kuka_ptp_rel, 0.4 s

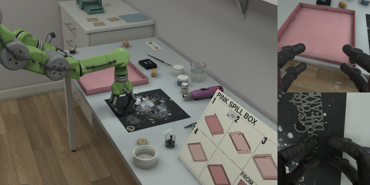R joints -13 27 20 40 147 103 -18, 607 -75 775, 4 -1 -100, -100 1 -4, 18, tips 19 -19 145, 18 15 144, -18 15 144, -18 -15 145. L joints 5 -61 49 110 158 50 -93, 442 253 918, 80 17 -57, 21 -98 0, 60, tips 18 38 147, 18 -38 147, -18 -38 147, -18 38 147. Torso joints 725. Base. Camera 61 -1433 1651, 37 80 -48, 91 -41 1

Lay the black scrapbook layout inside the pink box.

R: PTP_REL {A1 0.54, A2 9.82, A3 -8.37, A4 -8.41, A5 3.41, A6 -6.38, A7 2.25}
R: GRIP(25.8)
R: SET_thumb({thumb_x 0.0, thumb_y 1.7, thumb_z 0.9})
R: SET_index({index_x 0.0, index_y 1.3, index_z 1.4})
R: SET_middle({middle_x 0.0, middle_y 1.3, middle_z 1.4})
R: SET_ring({ring_x 0.0, ring_y -2.2, ring_z 0.4})
L: PTP_REL {A1 -0.02, A2 0.23, A3 0.08, A4 -0.25, A5 -0.05, A6 0.17, A7 -0.05}
L: GRIP(60.6)
